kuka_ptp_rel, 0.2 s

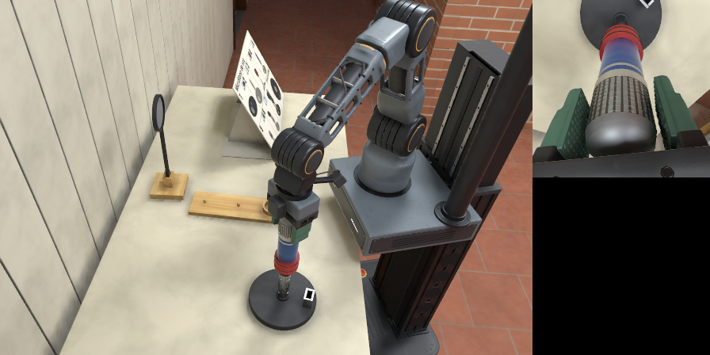R joints -36 14 106 0 60 -168, 399 246 1091, 0 0 -100, -40 92 0, 54. Torso joints 556. Base. Camera 596 815 1753, -18 -73 -66, -98 21 4

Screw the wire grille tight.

PTP_REL {A1 -0.05, A2 0.02, A3 0.06, A4 -0.05, A5 -0.07, A6 -0.22}
GRIP(14.0)
